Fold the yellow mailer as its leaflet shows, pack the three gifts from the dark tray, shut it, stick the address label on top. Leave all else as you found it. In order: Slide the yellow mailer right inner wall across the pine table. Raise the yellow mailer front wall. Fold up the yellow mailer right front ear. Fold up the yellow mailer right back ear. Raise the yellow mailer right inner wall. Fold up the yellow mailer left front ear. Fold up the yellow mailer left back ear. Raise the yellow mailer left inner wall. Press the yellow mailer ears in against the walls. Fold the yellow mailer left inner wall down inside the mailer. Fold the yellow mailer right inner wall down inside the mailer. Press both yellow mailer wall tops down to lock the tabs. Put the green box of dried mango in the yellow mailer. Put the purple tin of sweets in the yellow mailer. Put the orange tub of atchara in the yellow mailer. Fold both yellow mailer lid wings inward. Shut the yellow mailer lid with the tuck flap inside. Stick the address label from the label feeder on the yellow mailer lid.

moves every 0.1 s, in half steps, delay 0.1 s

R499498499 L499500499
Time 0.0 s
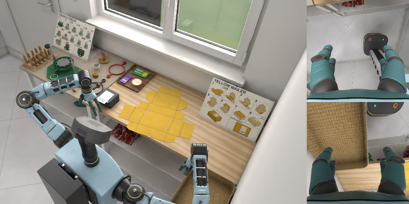C546 R562821431500600500424500564112t519434631i519566631m481566631r481434631e552784357 L418794523500600500577500436112t519566631i519434631m481434631r481566631e348754495

R499494499 L499494499
R499480499e501482501 L499480499e500480500
R499462499e500464500 L499462499e500462500
R499444499e501448501 L497444497e500446500
R499436499e501442501 L497436497e501440499
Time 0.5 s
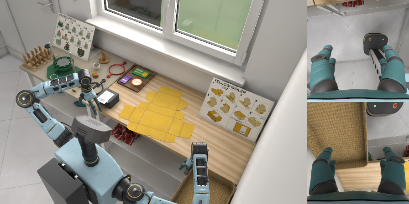C546 R562817431500600500424500564112t519434631i519566631m481566631r481434631e552779357 L418791523500600500576500436112t519566631i519434631m481434631r481566631e348750495

R499436499e500444503 L499436499e501440499
R499444499e500446500 L499444499e501444501
R499460499e499452499 L499460499e500454503
hold
